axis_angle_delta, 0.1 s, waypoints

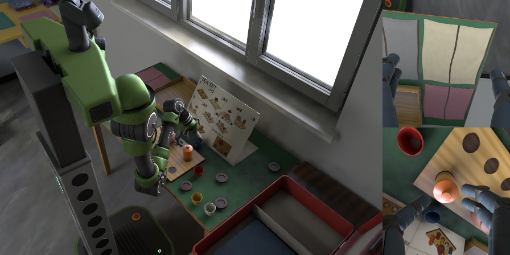R 417 -34 138, -4 4 -100, -77 63 5, 44, tips 0 -31 145, 12 30 146, -12 30 147. L 267 622 224, 0 0 -100, -9 100 0, 126, tips 0 75 145, 12 -74 147, -12 -74 147. Base. Camera -243 -979 1338, 42 59 -69, 81 -58 0

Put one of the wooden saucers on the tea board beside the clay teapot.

right position: -2.5 -3.6 0.1; rotation: -0.49 0.54 -0.68 0.6; gripper: 5.2; thumb: 0.0 -0.5 0.0; index: 0.0 0.5 0.0; middle: 0.0 0.5 0.0
left position: 0.0 -0.1 0.1; rotation: 0.80 -0.60 -0.02 0.1
base: 0.0 0.0 0.0
